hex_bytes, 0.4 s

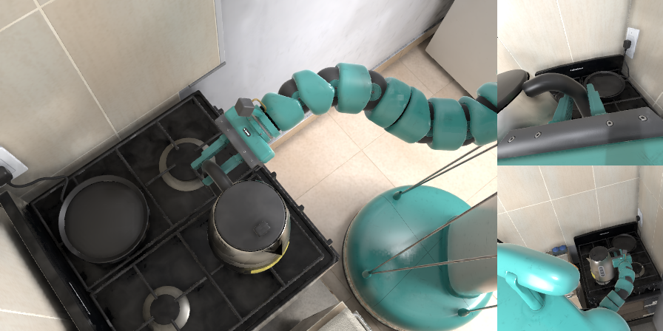R -79 876 300, -78 30 -55, -59 -4 81, 26. Camera 1113, 0 94 34, 100 0 0

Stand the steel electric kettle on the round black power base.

A9292782C6867FC878FFF
